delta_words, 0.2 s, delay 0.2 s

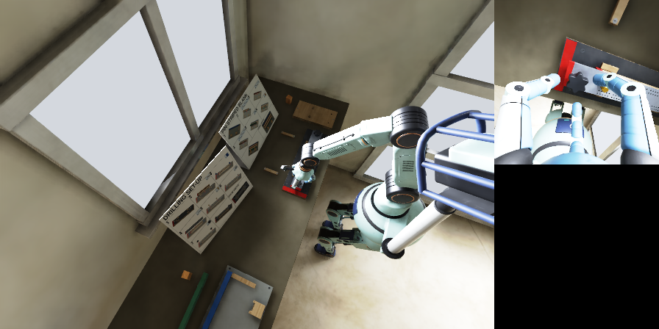R 220 1141 520, -4 100 1, 59 2 81, 58, tips 0 -37 147, 32 18 146, -32 19 146. Base. Camera 1238, -3 88 47, 100 3 0

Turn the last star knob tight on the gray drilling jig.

R left 3 up 38 away 1 tipaway 3 ccw 10 tipleft 11 open 12t500495500i506503500m495503500 B500500500
